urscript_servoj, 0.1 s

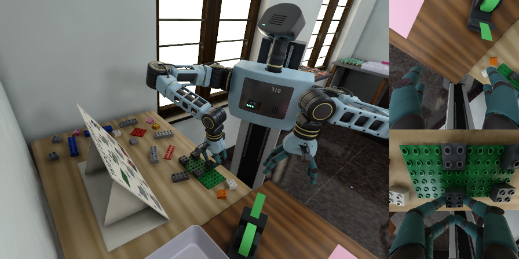R joints 99 45 -108 125 -80 76 11, 326 -112 43, -19 6 -98, -42 -91 3, 25, tips 18 -20 130, 19 21 131, -19 5 126, -19 -5 126. L joints 101 45 -83 108 -78 101 -14, 431 150 191, -1 0 -100, 19 -98 0, 112, tips 19 66 131, 19 -66 131, -19 -66 131, -19 66 131. Torso joints 556. Base. Camera 1013 76 624, -78 -33 -53, -43 90 8
servoj([1.7260, 0.7854, -1.8804, 2.1811, -1.3899, 1.3250, 0.1989]) # right
rq_move(199) # right
set_thumb([0.018, -0.020, 0.130]) # right
set_index([0.019, 0.021, 0.131]) # right
set_middle([-0.019, 0.005, 0.126]) # right
set_ring([-0.019, -0.005, 0.126]) # right
servoj([1.7601, 0.7795, -1.4523, 1.8906, -1.3578, 1.7668, -0.2389]) # left
rq_move(0) # left
set_thumb([0.019, 0.066, 0.131]) # left
set_index([0.019, -0.066, 0.131]) # left
set_middle([-0.019, -0.066, 0.131]) # left
set_ring([-0.019, 0.066, 0.131]) # left
set_torso([0.556])
set_base([0.000, 0.000, 0.0000])

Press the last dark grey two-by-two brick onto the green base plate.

servoj([1.7194, 0.7853, -1.8839, 2.1794, -1.3947, 1.3200, 0.1973]) # right
rq_move(232) # right
set_thumb([0.018, 0.005, 0.119]) # right
set_index([0.019, -0.017, 0.110]) # right
set_middle([-0.019, -0.014, 0.113]) # right
set_ring([-0.019, 0.015, 0.113]) # right
set_base([0.000, 0.000, -0.0004])
